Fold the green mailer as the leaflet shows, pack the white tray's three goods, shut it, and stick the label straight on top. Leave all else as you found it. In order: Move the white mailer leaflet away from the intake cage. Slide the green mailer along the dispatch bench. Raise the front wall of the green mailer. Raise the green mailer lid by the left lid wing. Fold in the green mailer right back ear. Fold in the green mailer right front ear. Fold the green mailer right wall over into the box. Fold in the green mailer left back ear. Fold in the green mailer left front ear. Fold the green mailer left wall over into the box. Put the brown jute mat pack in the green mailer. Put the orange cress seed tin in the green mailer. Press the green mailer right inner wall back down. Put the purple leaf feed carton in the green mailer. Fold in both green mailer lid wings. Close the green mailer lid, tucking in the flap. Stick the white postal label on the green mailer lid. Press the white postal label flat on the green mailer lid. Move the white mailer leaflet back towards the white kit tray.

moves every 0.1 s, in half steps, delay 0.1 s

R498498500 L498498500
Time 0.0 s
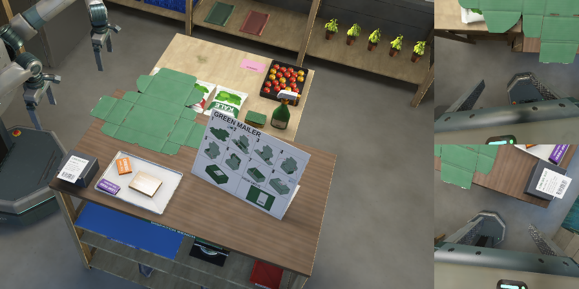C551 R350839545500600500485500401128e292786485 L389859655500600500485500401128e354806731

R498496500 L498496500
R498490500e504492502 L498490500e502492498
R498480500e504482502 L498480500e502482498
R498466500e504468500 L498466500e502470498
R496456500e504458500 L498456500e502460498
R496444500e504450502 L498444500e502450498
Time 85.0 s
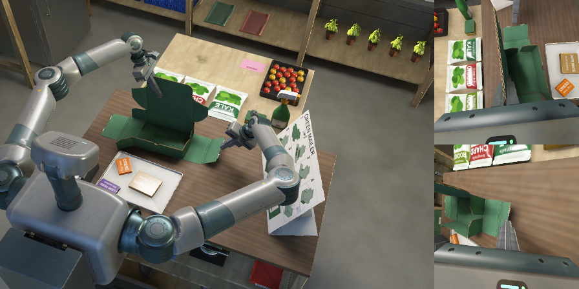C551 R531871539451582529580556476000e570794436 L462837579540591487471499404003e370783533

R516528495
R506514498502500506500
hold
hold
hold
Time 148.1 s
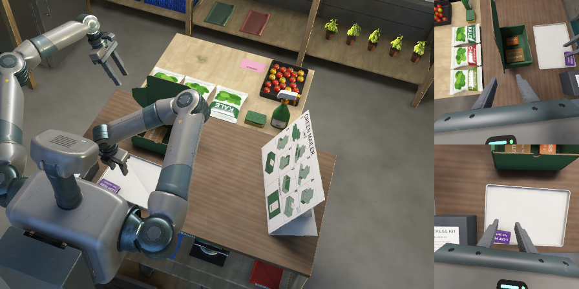C551 R422868498509598516589500455046e489762492 L421825588542590486469499405055e341766530

R460510454500504502500
R479504473500502502497
hold
hold
hold
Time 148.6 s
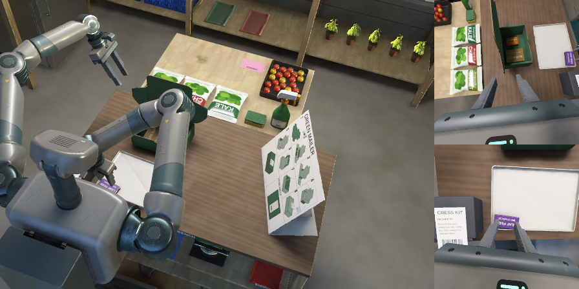C551 R415870491508598516588500453043e482763493 L421825588542590486469499405055e341766530

hold
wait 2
R506530508500496500500
R513556517500492500500
R513560517
R508546510
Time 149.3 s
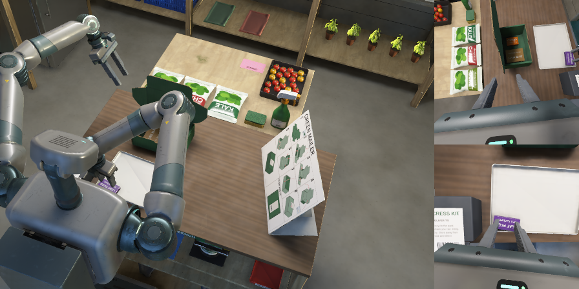C551 R416876493508598515590500455043e483768493 L421825588542590486469499405055e341766530

R504526502
R504518498
R510510496
R520510495
R530510493
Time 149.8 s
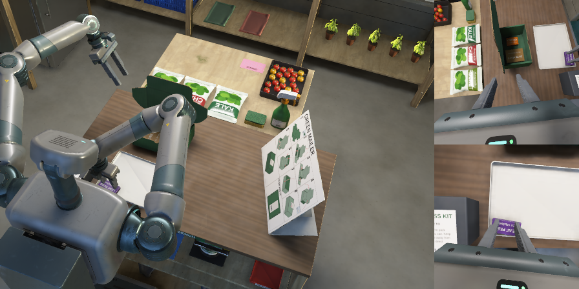C551 R416879493507598516590500456043e484770494 L421825588542590486469499405055e341766530

R536510492e522500497
R536510492 Le510500504
R532510492
hold
R516508495
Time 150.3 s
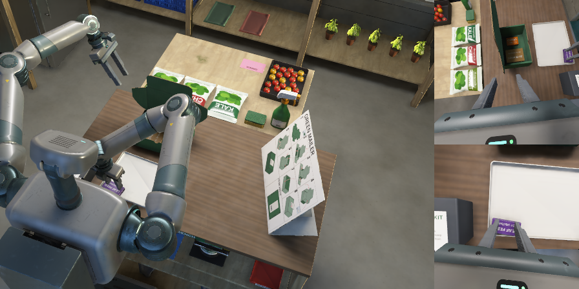C551 R421879492508598516590500456043e488769493 L421825588542590486469499405055e341766530

R510498492
R506488490500500500529
R501484488
R497482488502500500540
R495484488502500500528
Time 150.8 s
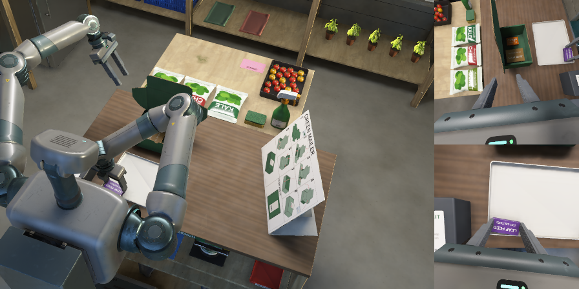C551 R422877491508598516590500456085e489768493 L422825588542590486469499405055e341766530

R495488488
hold
hold
hold
hold
hold
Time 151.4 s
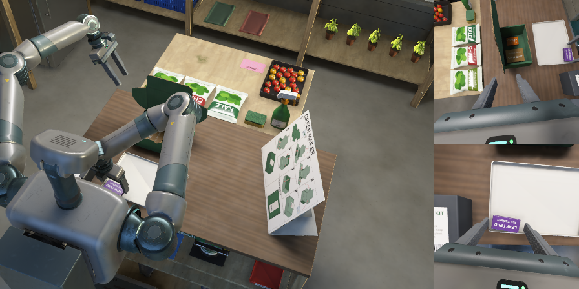C551 R421876490508598516590500456100e488767493 L421825588542590486469499405055e341766530

R508508498500502500500
R512518497500504500500
R512522499
R508520498
R504518498
R502516498
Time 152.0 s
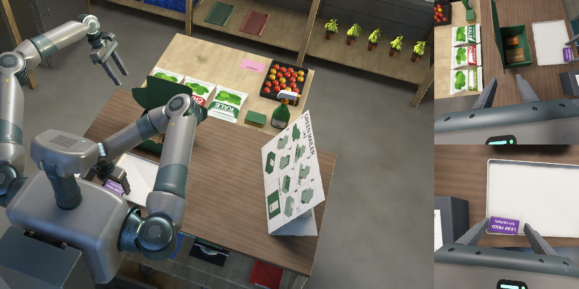C551 R423880490508598516589500455100e489770493 L421825588542590486469499405055e341766530

hold
hold
R502506498
hold
hold
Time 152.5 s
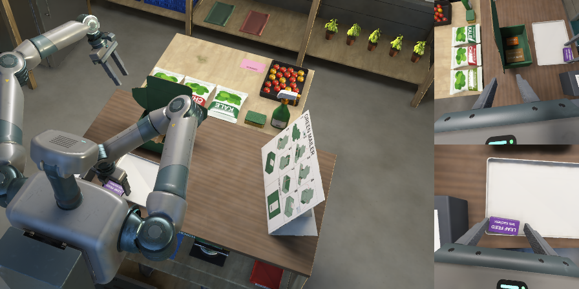C551 R423880490507598516589501455100e489771493 L421825588542590486469499405055e341766530

R502500498
R502496498
R506496496
R512496495
R516498495
R518498495
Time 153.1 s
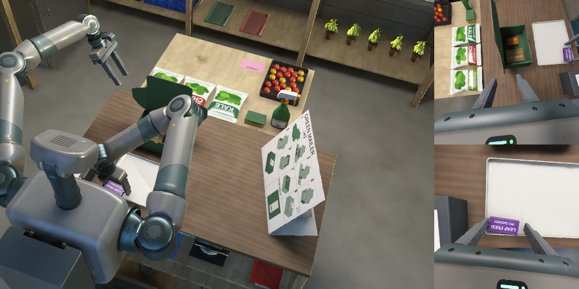C551 R424880490508598516589501455100e490770493 L421825588542590486469499405055e341766530

R514500495
R510502498
hold
hold
hold
